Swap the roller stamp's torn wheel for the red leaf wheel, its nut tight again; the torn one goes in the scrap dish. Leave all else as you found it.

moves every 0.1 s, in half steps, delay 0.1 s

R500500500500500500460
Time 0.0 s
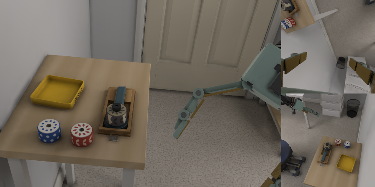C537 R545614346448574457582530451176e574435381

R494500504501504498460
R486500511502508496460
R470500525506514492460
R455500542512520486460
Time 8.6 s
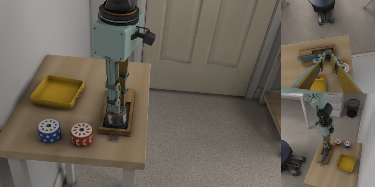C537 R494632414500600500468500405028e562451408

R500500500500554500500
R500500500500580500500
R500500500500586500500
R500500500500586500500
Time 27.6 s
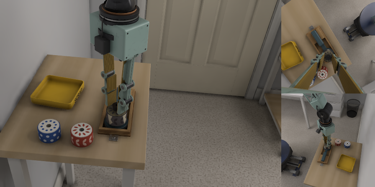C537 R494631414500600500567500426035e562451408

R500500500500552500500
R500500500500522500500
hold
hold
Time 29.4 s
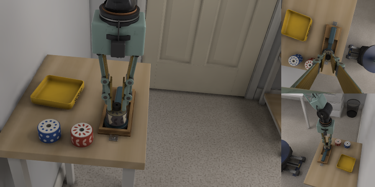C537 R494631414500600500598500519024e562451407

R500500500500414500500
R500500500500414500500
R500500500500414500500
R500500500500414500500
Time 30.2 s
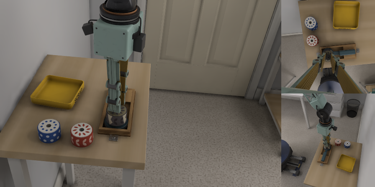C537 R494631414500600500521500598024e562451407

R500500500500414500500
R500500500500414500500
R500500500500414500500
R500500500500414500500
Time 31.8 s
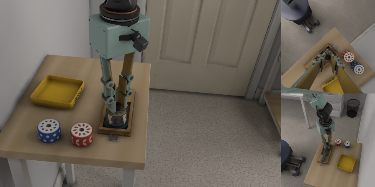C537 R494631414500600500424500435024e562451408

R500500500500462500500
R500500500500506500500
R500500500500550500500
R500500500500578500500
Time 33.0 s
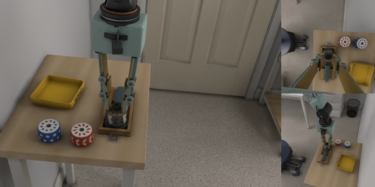C537 R494631414500600500404500529035e563451408

R500500500500586500500
R500500500500586500500
R500500500500584500500
R500500500500586500500
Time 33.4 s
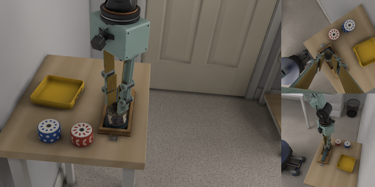C537 R494631414500600500433500575035e563451408

R500500500500586500500
R500500500500584500500
R500500500498586499500
R500500500498586499500
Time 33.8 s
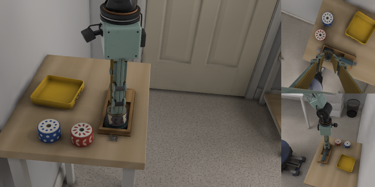C537 R494631414500600500489500599035e563451407

R500500500500586500500
R500500500500584500500
R500500500500584500500
R500500500500586500500
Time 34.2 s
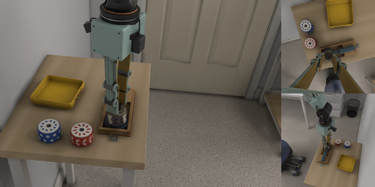C537 R494631414500600500550500587035e562451408

R501500498500586500500
R500500500500586500500
R500500500500584500500
R500500500500584500500
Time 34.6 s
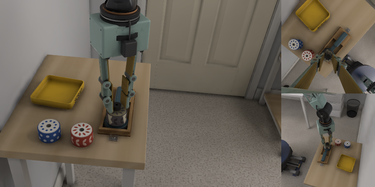C537 R494631414500600500591500541035e562451407

R500500500500586500500
R500500500500586500500
R500500500500586500500
R500500500500584500500
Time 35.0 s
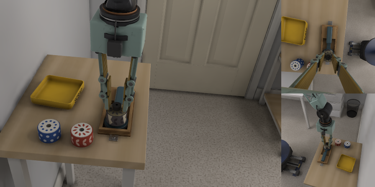C537 R494631414500600500598500480035e562451407

R500500500500584500500
R500500500500586500500
R500500500500586500500
R500500500500584500500
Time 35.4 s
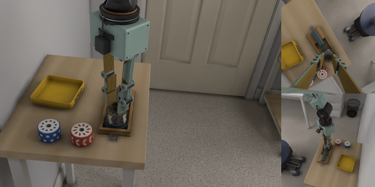C537 R494631414500600500568500426035e562451407

R500500500500584500500
R500500500500568500477
R500500500500538500500
hold
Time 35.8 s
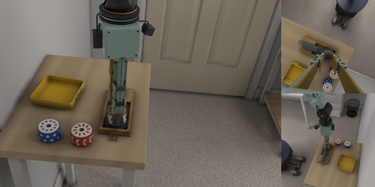C537 R494631414500600500517500401035e562451407

hold
hold
hold
hold
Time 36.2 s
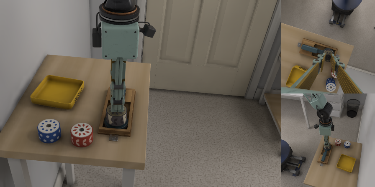C537 R494631414500600500511500401023e562451407

R500500500500466500500
R500500500500430500500
R500500500500414500500
R500500500500414500500
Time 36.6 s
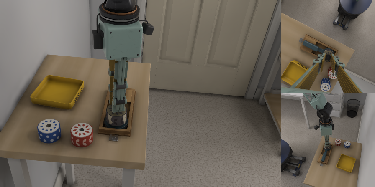C537 R494631414500600500542500409023e562451407

R500500500500414500500
R500500500500414500500
R500500500500414500500
R500500500500416500500
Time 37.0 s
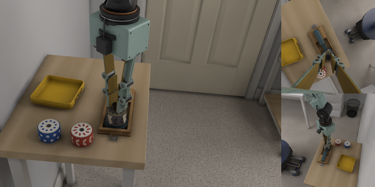C537 R494631414500600500583500445023e562451407

R500500500500414500500
R500500500500414500500
R500500500500414500500
R500500500500414500500
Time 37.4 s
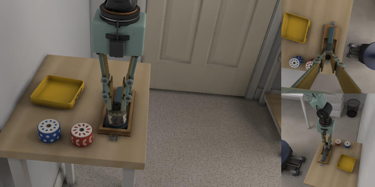C537 R494631414500600500600500504023e562451407

R500500500500414500500
R500500500500414500500
R500500500500416500500
R500500500500414500500
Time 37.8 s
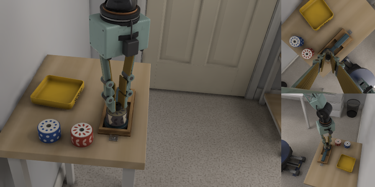C537 R494631414500600500578500562023e563451407

R500500500500414500500
R500500500500414500500
R500500500500414500500
R500500500500414500500
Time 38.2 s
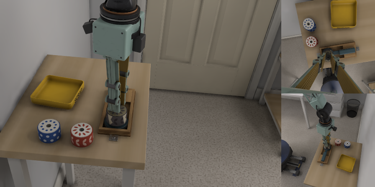C537 R494631414500600500527500596023e563451408

R500500500500414500500
R500500500500414500500
R500500500500414500500
R500500500500414500500
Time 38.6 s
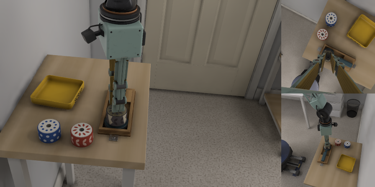C537 R494631414500600500466500594023e563451408

R500500500500414500500
R500500500500414500500
R500500500500416500500
R500500500500430500500
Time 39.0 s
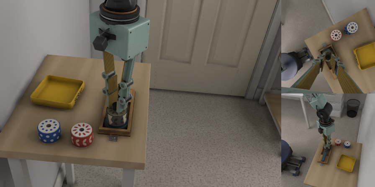C537 R494631414500600500417500556023e562451408

R500500500502462501500
hold
R500500500500500500500
hold
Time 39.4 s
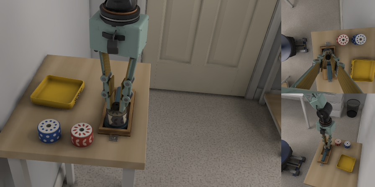C537 R494631414500600500404500526023e563451407

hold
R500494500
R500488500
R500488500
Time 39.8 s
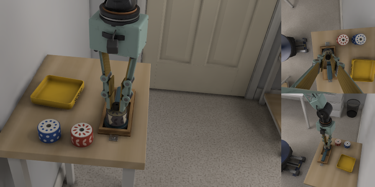C537 R494631414500600500404500527023e563450408

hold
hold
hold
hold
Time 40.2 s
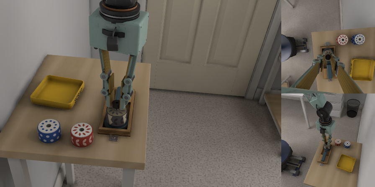C537 R494629414500600500404500527025e563449407

hold
hold
R493490501500504500500
R484482505500510500500
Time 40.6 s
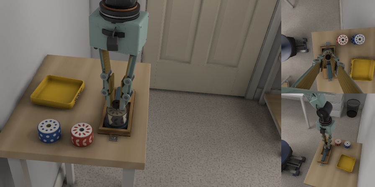C537 R494629414500600500404500527023e563449407

R463482511500522500500
R445494517500534500500
R437500520500540500500
R437500520500540500500
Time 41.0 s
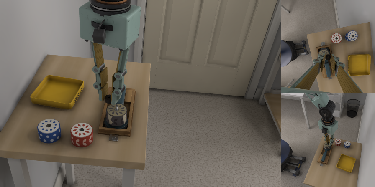C537 R487626416501600500409501541023e562451408

R438502518501540503500
R443508516503538504500
R456526512502534505500
R473544509500532504500
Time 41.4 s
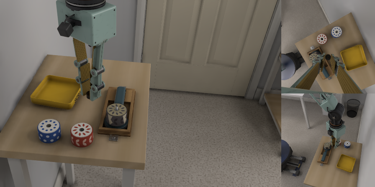C537 R473627420502600500426501568023e556462411

R487566505500528504500
R497574501501526503500
R501566498501520503500
R501550498501512503500
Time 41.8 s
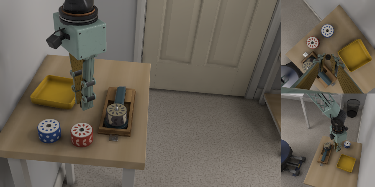C537 R470639421501600500440501580023e552470412

R500530500501506503500
R500518500500502500518
hold
R500502500500500500500
